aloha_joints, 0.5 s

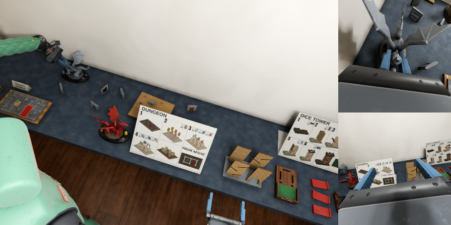R joints -16 46 42 136 -92 47 -17, 561 -481 1221, 87 49 -7, 49 -87 4, 110. L joints 64 85 -89 75 -31 59 -93, 666 774 892, 39 -63 -67, -83 -56 4, 21. Torso joints 720. Base. Camera 100 -441 2187, 49 32 -81, 68 -72 13
[1.118, 1.491, -1.550, 1.308, -0.540, 1.035, -1.629, 0.19, -0.280, 0.799, 0.735, 2.376, -1.609, 0.823, -0.299, 1.00, 0.720, 0.000, 0.000, 0.000]

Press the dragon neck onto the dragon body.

[1.129, 1.504, -1.539, 1.333, -0.576, 1.035, -1.594, 0.00, -0.281, 0.798, 0.741, 2.377, -1.605, 0.825, -0.301, 1.00, 0.720, 0.000, 0.000, 0.000]
